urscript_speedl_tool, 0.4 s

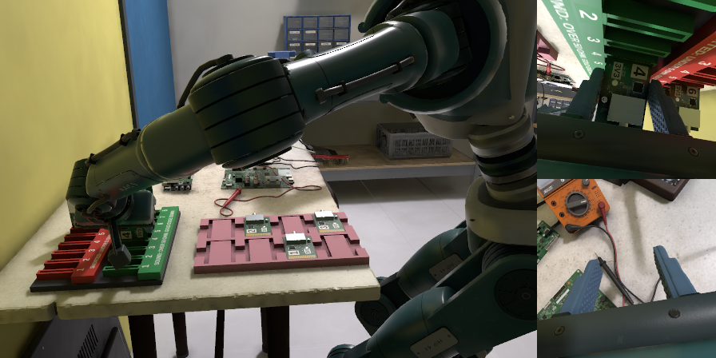R -21 274 1257, -56 72 41, 61 2 80, 58. L -245 342 739, -6 64 77, -100 -2 -6, 49. Base. Camera 1116, -1 33 94, 100 2 0

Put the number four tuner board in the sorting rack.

speedl(in_tool([0.000, 0.000, 0.000, 0.00, 0.00, 0.00]), a=5) # right
rq_move(121) # right
speedl(in_tool([0.004, 0.002, 0.003, 0.03, 0.00, -0.03]), a=5) # left
rq_move(165) # left
set_base([0.000, 0.000, 0.000])
